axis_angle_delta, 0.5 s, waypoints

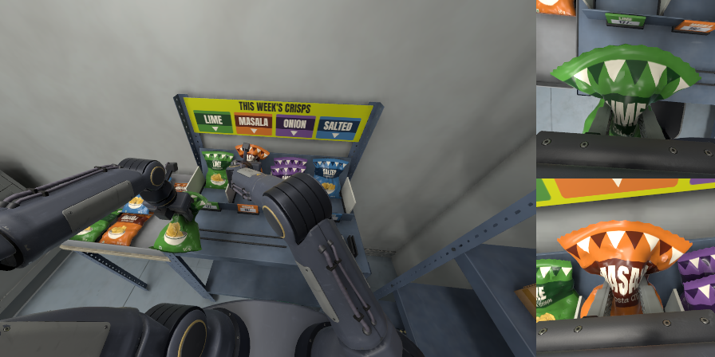R 649 148 1040, 88 0 -47, 0 -100 0, 32. L 345 311 1057, 18 0 -98, -1 -100 0, 32. Base. Camera 54 11 1542, 71 7 -70, 10 -99 0

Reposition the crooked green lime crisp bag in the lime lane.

right position: 2.9 -0.3 -6.1; rotation: -0.16 -0.99 0.00 2.9; gripper: 2.9
left position: 0.0 0.0 0.0; gripper: 2.9
base: 0.0 0.0 0.0
